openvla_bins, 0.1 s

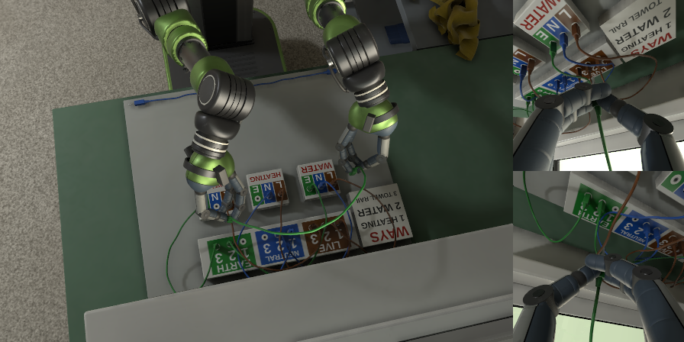R -59 83 802, 20 76 62, 75 -52 40, 0, tips 0 -6 143, 12 -5 141, -12 11 146. L 205 -11 859, -13 80 59, 89 35 -29, 0, tips 0 6 143, 12 4 141, -12 -11 147. Base. Camera 992, 4 -28 -96

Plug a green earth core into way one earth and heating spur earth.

136 134 131 127 131 140 0 128 126 129 128 130 129 128 130 129 123 128 130 128 128 127 1 128 130 130 128 126 129 128 126 130 128 128 128
